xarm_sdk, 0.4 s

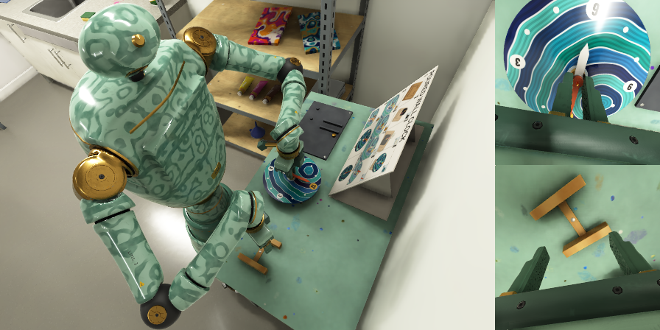R 355 -156 99, -1 -1 -100, -87 50 1, 80. L 372 97 78, 1 0 -100, 16 99 0, 14. Base. Camera 571 -381 903, -35 46 -82, 91 38 -18
right.set_servo_cartesian([354.5, -156.3, 98.8, 179.4, -0.7, -119.8])
right.set_gripper_position(621)
left.set_servo_cartesian([372.1, 96.7, 78.5, -179.9, 0.3, 170.9])
left.set_gripper_position(106)
base.move(0.0, 0.0, 0.0)

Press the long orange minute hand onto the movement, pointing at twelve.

right.set_servo_cartesian([354.4, -156.2, 98.6, 179.4, -0.7, -119.8])
left.set_servo_cartesian([371.7, 96.5, 76.4, -180.0, 0.4, 170.9])
left.set_gripper_position(0)
base.move(0.2, 0.1, 0.0)
